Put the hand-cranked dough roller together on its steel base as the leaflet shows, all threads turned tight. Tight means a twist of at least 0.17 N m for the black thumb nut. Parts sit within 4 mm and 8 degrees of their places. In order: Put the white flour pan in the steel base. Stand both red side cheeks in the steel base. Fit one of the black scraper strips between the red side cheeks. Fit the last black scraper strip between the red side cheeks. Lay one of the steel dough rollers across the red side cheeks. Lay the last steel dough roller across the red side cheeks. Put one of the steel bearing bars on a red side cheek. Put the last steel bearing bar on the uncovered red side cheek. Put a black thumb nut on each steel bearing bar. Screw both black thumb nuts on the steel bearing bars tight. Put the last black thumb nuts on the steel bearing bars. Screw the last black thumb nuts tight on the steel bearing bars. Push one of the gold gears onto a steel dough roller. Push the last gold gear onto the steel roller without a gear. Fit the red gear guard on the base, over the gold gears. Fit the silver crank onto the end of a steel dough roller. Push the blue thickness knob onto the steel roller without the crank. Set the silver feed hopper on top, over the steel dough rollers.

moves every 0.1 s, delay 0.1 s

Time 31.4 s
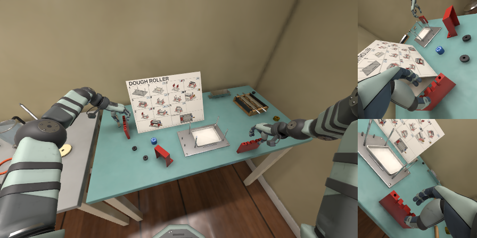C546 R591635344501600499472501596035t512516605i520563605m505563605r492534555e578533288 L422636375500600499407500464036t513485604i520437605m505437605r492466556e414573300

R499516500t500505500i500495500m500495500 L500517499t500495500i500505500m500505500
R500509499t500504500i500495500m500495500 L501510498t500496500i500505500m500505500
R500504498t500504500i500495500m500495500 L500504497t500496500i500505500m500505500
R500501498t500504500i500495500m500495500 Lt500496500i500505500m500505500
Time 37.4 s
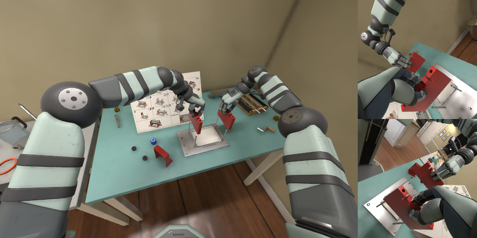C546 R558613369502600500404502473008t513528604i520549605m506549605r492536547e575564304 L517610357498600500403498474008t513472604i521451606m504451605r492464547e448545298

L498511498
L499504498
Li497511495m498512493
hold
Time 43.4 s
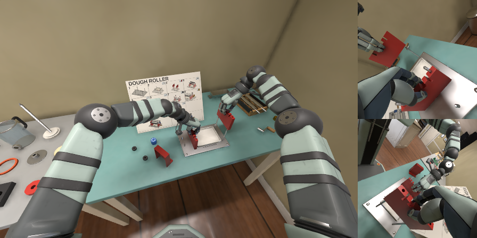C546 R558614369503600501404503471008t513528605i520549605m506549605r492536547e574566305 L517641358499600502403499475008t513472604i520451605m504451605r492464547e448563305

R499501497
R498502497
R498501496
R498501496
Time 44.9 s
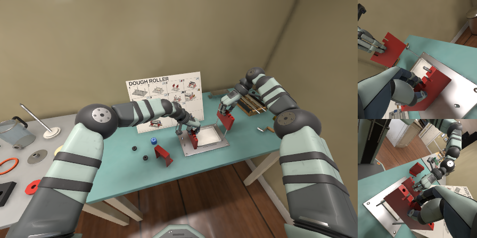C546 R558615370503600502404503471008t513528605i520549605m506549605r492536547e574567306 L517641359499600502403499475008t513472604i520451605m504451605r492464547e449563306

R499494499 L499499499
hold
hold
hold
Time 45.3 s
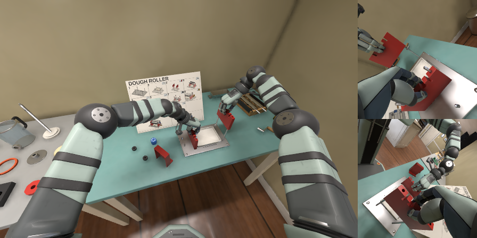C546 R558614370502600501404503470008t513528605i520549605m506549605r492536547e573567305 L517641358499600502403499475008t513472604i520451605m504451605r492464547e448563305

hold
Li497513495
hold
R498497495
R498497494500500499500
hold
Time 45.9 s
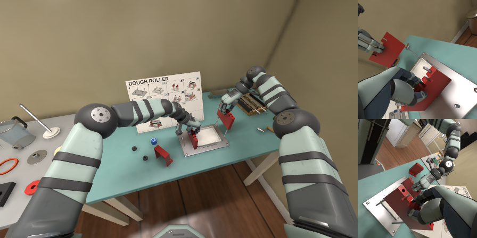C546 R558614370503600501404503471008t513528605i520549605m506549605r492536547e574566305 L517641358499600502403499475008t513472604i519451605m504451605r492464547e448563305

R498498496500500499500
hold
hold
hold
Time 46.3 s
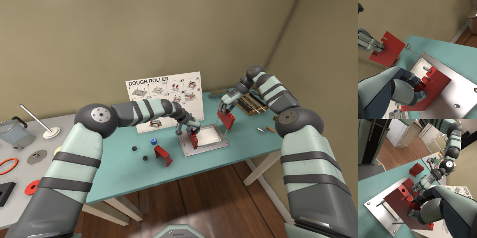C546 R558614370504600501405504470008t513528605i520549605m506549605r492536547e574565305 L517641358499600502403499475008t513472604i519451605m504451605r492464547e448563305

Rt502524490m499489495
hold
hold
hold
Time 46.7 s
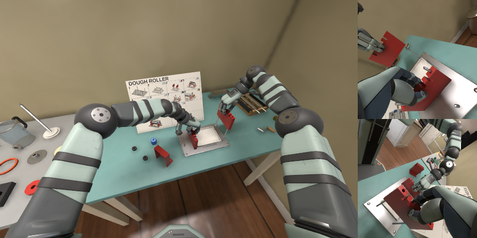C546 R558614370504600501405504470008t513528605i520549605m506549605r492536547e574565305 L517641358499600502403499475008t513472604i519451605m504451605r492464547e448563305

R498498496
R497498495
R497498495
R498498495
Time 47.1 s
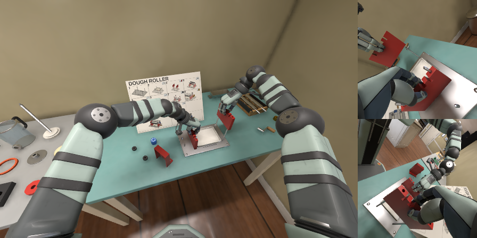C546 R557614369504600501405504471008t513528605i520549605m506549605r492536547e574564305 L517641358499600502403499475008t513472604i519451605m504451605r492464547e449563305

hold
hold
R498499497501501500500
R498501497502502501500
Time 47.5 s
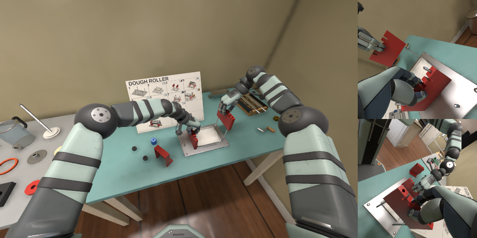C546 R557614369504600501404504471008t513528605i520549605m506549605r492536547e575563304 L517641358499600502403499475008t513472604i519451605m504451605r492464547e448563305

R499502496
R499503497
R499504497
R498505497
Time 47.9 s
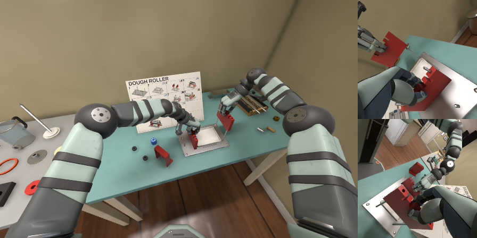C546 R557616369503600503404503472008t513528605i520549605m506549605r492536547e576563304 L517641358499600502403499475008t513472604i519451605m504451605r492464547e448563305

hold
hold
hold
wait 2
R499500498
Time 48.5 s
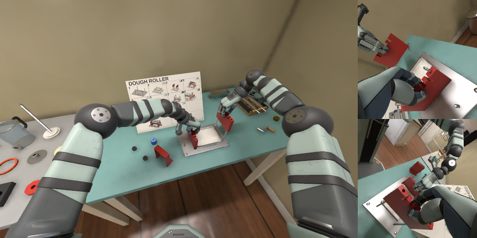C546 R557617369503600503404503472008t513528605i520549605m506549605r492536547e576563304 L517641358499600502403499475008t513472604i519451605m504451605r492464547e448563305

R499503498
R498506498 Lt500478491m501511495
R498508497
R499510497
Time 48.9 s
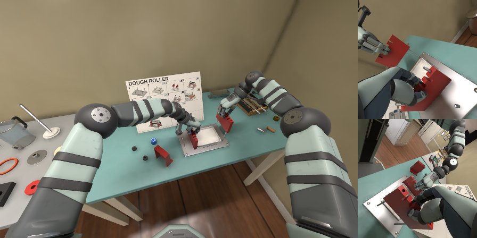C546 R557620369503600503404503472008t513528605i520549605m506549605r492536547e576565304 L517641358499600502403499475008t512472604i519451605m506451605r492464547e448563305

R499512497
R499516497 Lm498510495
R499521497
R499524497
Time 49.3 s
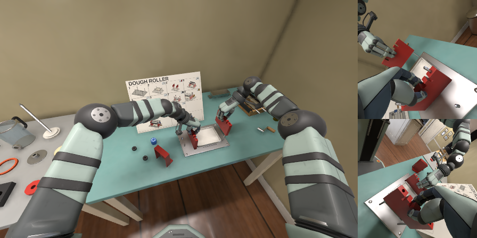C546 R557627369503600503404503472008t513528605i520549605m506549605r492536547e576568305 L517641358499600502403499474009t512472604i519451605m506451605r492464547e448563305

R499524497
R499522497
R498520497
R498515497
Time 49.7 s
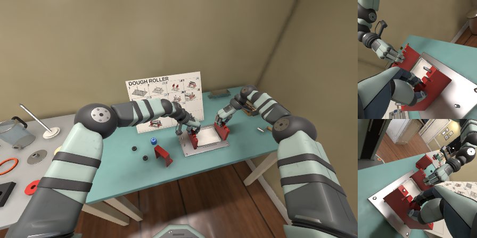C546 R557638369503600503404503472008t513528605i520549605m506549606r492536547e576574306 L517641358499600502403499475009t512472604i519451605m505451605r492464547e448563305

R499510498i498489496m498488494
R499503498
R498500497
hold
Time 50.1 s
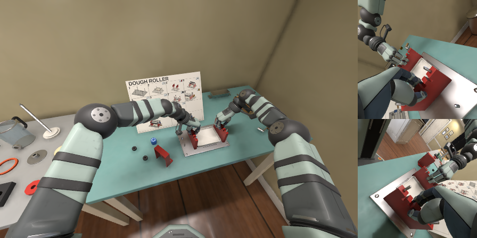C546 R557640369503600503404503472008t513528604i520549605m504549606r492536547e575577306 L517641358499600502403499474009t512472604i519451605m505451605r492464547e448563305

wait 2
R499500497t502512496i499494498m500494497 L499500499t501489496i499507497m500506497
Rt501500500i500499500m500499500 Lt499500500i500501500m500501500
Rt500499500i500501500m500501500 Lt500501500i500499500m500499500
Ri500501500 Li500499500
Rt500500499i500501500m500501500 Lt500500499i500499500m500499500
Ri500502500m500501500 Lt500501500i500499500m500499500
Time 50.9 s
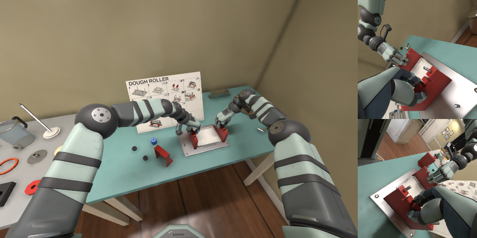C546 R557641369503600503404503472012t513526605i520551605m504551606r492536547e575577306 L517641358499600502403499475012t512474604i519449606m505449606r492464547e449563305

Rt500496500i500505500m500506500 Lt500504500i500495500m500494500
Rt500492500i500508500m500509499r500499504 Lt500508500i500492499m500491499r500501504
Rm501507499 Lt500506500i500493500m500493500r500502505
Rt500496500i500504500m501504500r500499504 Lt500503500r500502506
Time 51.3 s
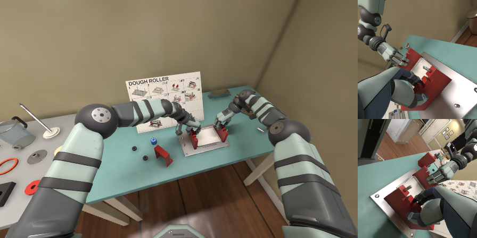C546 R557641369503600503404503472025t513520604i520558606m504558605r492535549e575577306 L517641358499600502403499475026t512480604i519443605m505442605r492465550e449563305

Rr500499505 Lr500501505
Li501500500
Rt500501500r500499504 Lr500500502
Lr500500501
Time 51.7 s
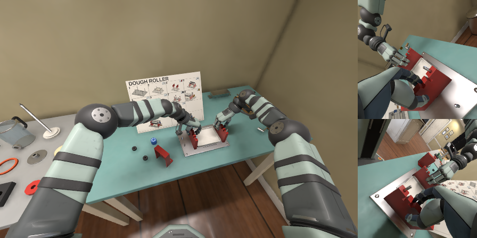C546 R557641369503600503404503472028t513519604i520559605m505560606r492534554e575577306 L517641358499600502403499475027t512480604i520441605m506441606r492466555e449563305

R498494497 L499494498r500500501
R498485497 L499485498
R501475495500501500500 L494476497500499500500
R505469492500502500500 L487471495500496500500
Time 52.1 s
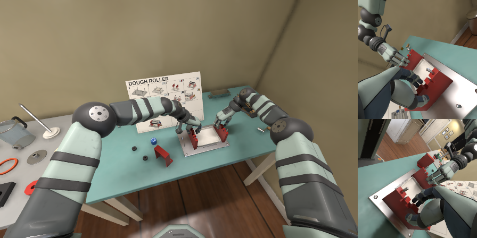C546 R558636368503600502404503473027t513520604i520559605m505560606r492534555e576573305 L516636358499600502403499474027t512480604i520441605m506441606r492466555e447559304

R515467486500503500500 L474469491500490499500
R528467479500506500500 L460468487500484499500e457476487
R540475472500508500500 L450468484500481499500
R547489468500509501500 L447468483500480500500
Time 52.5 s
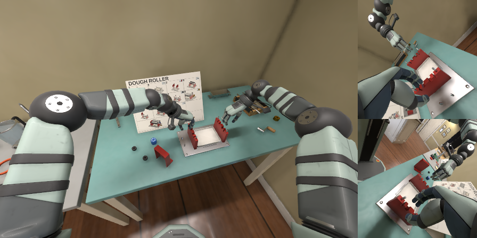C546 R569623361503600503402503480027t513520604i520559605m505560606r492534555e586557298 L502623354499600502411500455027t512480604i520441605m506441606r492466555e431548298

R545508469499509501500 L447468483499479500500
R540526474499508501500 L447468484499479500500
R530532481499506500500 L447468485499479500500
R519528487500504500500 L446468485500479500500e463486466
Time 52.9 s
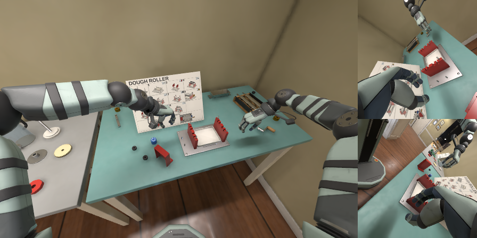C546 R585631351501600501400502492027t513520604i520559605m505560606r492534555e595556292 L480609347499600501428500431027t512480604i520441605m506441606r492466555e413538285

R510517492500502500500 L445468484500479500500
L446468483500480500500
L447468482499479500500
L447468483499479500500
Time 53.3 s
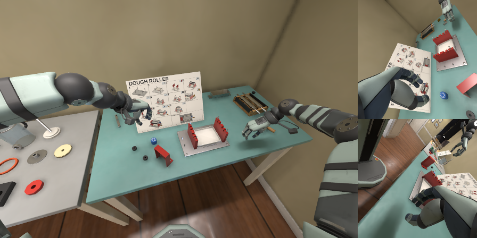C546 R588636350501600501400501493027t513520604i520559605m505560606r492534555e597558291 L458597341500600501452501412027t512480604i520441605m506441606r492466555e400535269

L448469484499480501500
L450469485499480501500
L457473487499483501500e488502479
L468480490500487500500e490506489
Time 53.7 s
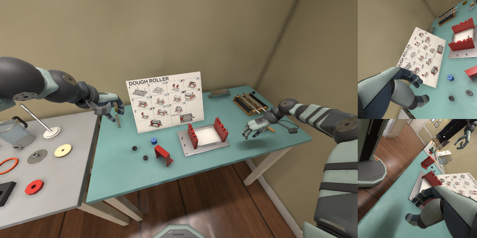C546 R588636350501600501400501493027t513520604i520559605m505560606r492534555e597558292 L439584335499600500477500403027t512480604i520441605m505441606r492466555e393534256

L479488494500492500500e494506496
L491494497e499501500
Le502499503
hold
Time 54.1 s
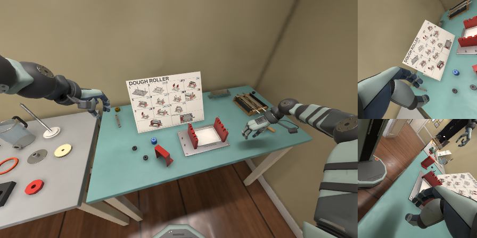C546 R588636350501600501400501493027t513520604i520559605m505560606r492534555e597558292 L433581333500600500484500401027t512480604i520441605m506441606r492466555e391535254

R500500498
hold
hold
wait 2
R500499499
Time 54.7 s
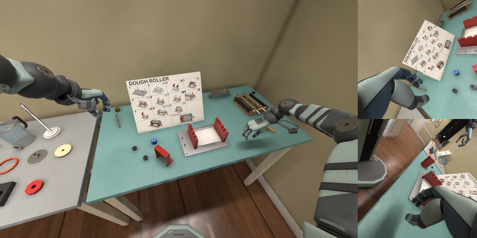C546 R588636350501600501400501493027t513520604i520559605m505560606r492534555e597558292 L433581333499600500484500401027t512480604i520441605m505441606r492466555e391535255

R501499500 L500500500
hold
hold
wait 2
R499499499 B501497502
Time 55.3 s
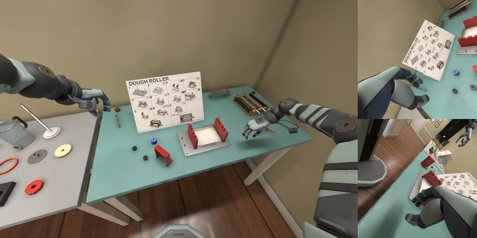C546 R589636350501600501400501493027t513520604i520559605m505560606r492534555e597559292 L433582334499600500484500401027t512480604i520441605m505441606r492466555e391535255

B503490507
B507482513
B510473518
B513465523
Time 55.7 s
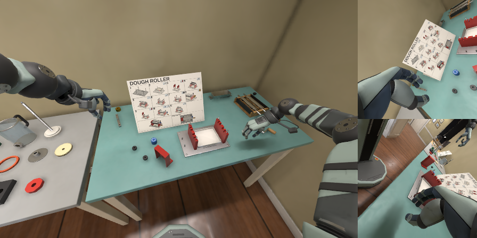C546 R589635351502600501400502493027t513520604i520559605m505560606r492534555e599559294 L434582334500600500484500401027t512480604i520441605m505441606r492466555e394535256

B516458528
B519452533
B522446537
B523442540
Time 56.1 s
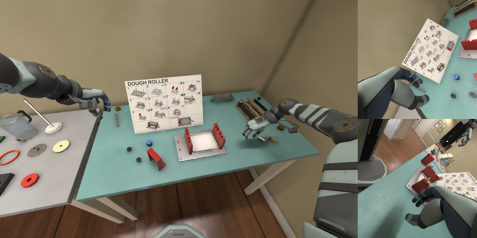C546 R589636351502600501400502493027t513520604i520559605m505560606r492534555e599559295 L434582334500600500484500401027t512480604i520441605m505441606r492466555e394535255

B525438542
B526435544
B527433546
B527434546
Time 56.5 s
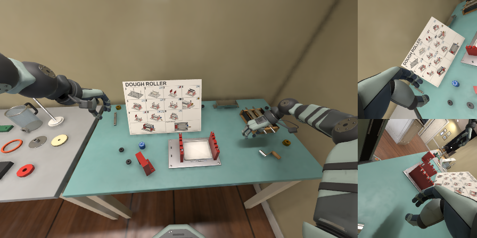C546 R589636351502600501400502493027t513520604i520559605m505560606r492534555e599559295 L434582334499600500484500401027t512480604i520441605m505441606r492466555e394535255

B527434546
B526436544
B525438542
B523442540
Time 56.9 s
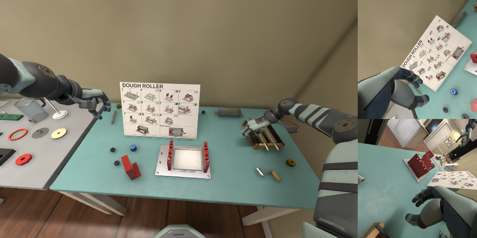C546 R589636350501600501400501493027t513520604i520559605m505560606r492534555e599559295 L433582334499600500484500401027t512480604i520441605m505441606r492466555e393535255

B521447537
B519452533
B516459528
B513467523
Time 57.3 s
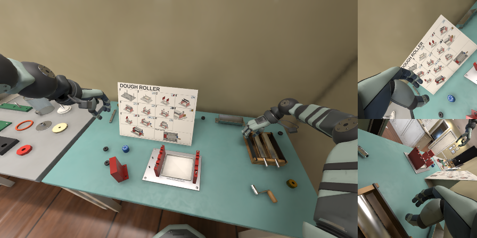C546 R588636350501600501400501493027t513520604i520559605m505560606r492534555e597559293 L433581334499600500484500401027t512480604i520441605m505441606r492466555e391536254

B510474518
B506482512
B503490506
hold
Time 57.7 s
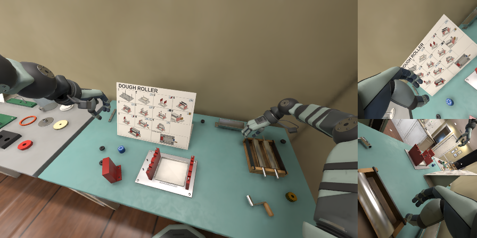C546 R588636350501600501400501493027t513520604i520559605m505560606r492534555e596559291 L433582333499600500484500401027t512480604i520441605m506441606r492466555e390536254

hold
hold
hold
hold
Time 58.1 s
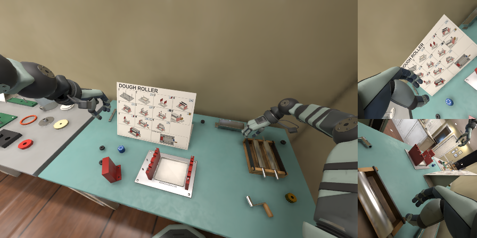C546 R589636350502600501400502493027t513520604i520559605m505560606r492534555e598559292 L434582334499600500484500401027t512480604i520441605m506441606r492466555e391535255

hold
hold
hold
R500499498
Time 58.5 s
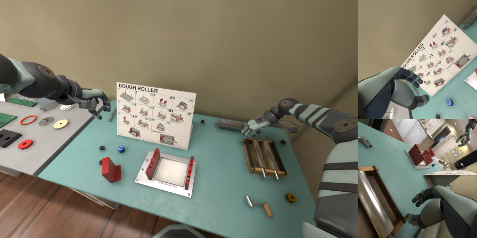C546 R589636350501600501400501493027t513520604i520559605m505560606r492534555e597559292 L433582334499600500484500401027t512480604i520441605m505441606r492466555e391535255

R507499494500501500500
R516499488500503500500
R528499480500506500500
R539498474500508500500
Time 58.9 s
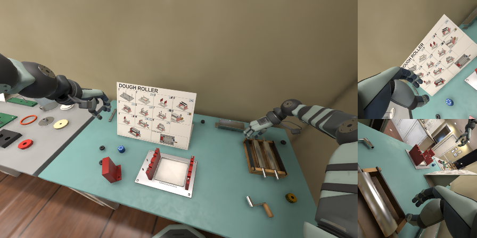C546 R593636347501600501400501496027t513520604i520559605m505560606r492534555e600557288 L434582334499600500484500401027t512480604i520441605m505441606r492466555e391535255

R546498469499509501500
R546498468499509501500
R544500470499508500500
R537503474500507500500
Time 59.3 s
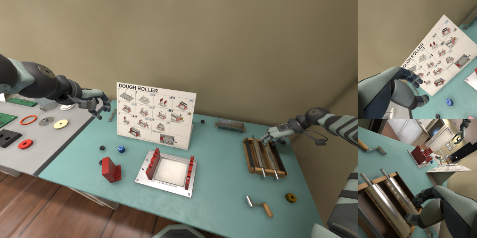C546 R612635336500600500400500509027t513520604i520559605m505560606r492534555e609557279 L433581334499600500484500401027t512480604i520441605m505441606r492466555e391535255

R523509483500505500500
R509514492
R501511498
hold
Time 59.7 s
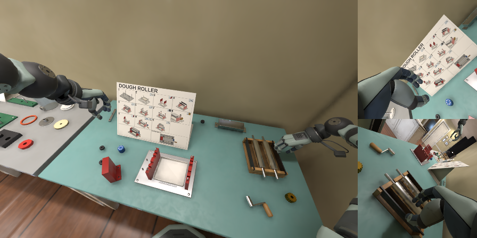C546 R620639330500600500401500515027t513520604i520559605m505560606r492534555e612560276 L433581334499600500484500401027t512480604i520441605m505441606r492466555e391535255

hold
hold
hold
hold
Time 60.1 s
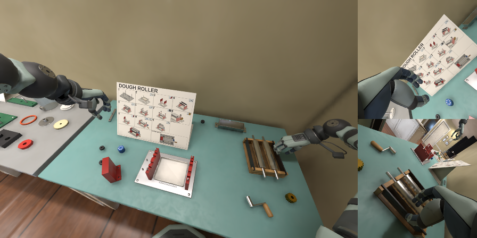C546 R620640330500600500401500514027t513520604i520559605m505560606r492534555e612561276 L433582334499600500484500401027t512480604i520441605m505441606r492466555e391535255

hold
R500509499t500503500i500496500m500496500
R500517498t500505500i500494500m500494500
R500519498500500499500
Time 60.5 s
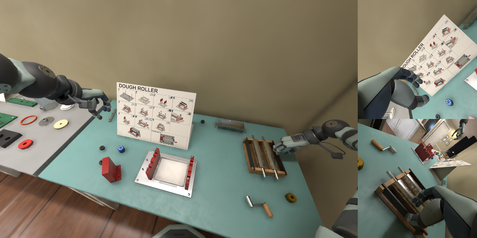C546 R621644330500600499401500514022t513522604i520556606m505557606r492534555e612563277 L433582334499600500484500401027t512480604i520441605m505441606r492466555e391535255

R500513499t500504500i500494500m500494500
R499507499t500504500i500494500m500494500
R499503498i500494500m500494500
Rt500504500i500494500m500494500
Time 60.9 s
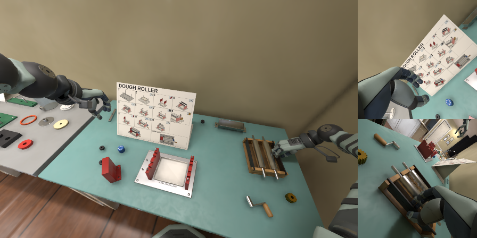C546 R621648330501600499401501514010t513526604i520549606m505550606r492534555e612566278 L433582334499600500484500401027t512480604i520441605m505441606r492466555e391535255

Rt500504500i500494500m500494500
R499499499t500504500i500494499m500494499
Rt500504500i500497499m500499499
R500498499t500504500i499499499
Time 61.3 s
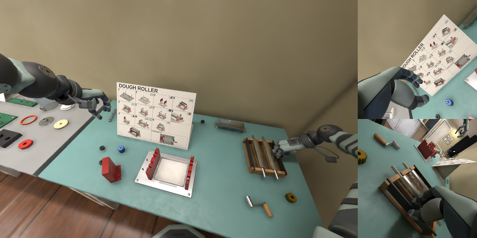C546 R620648330501600500401501514002t513530605i521545606m505545606r492534555e612566278 L433582334499600500484500401027t512480604i520441605m505441606r492466555e391535255

R500492499t500506498i498495498m500496498
R500484499t502521491i496487495m499487494r500501498
R499474499t505533480i495479490m498480488r500500497
R498467498t506537476i495478489m498480487
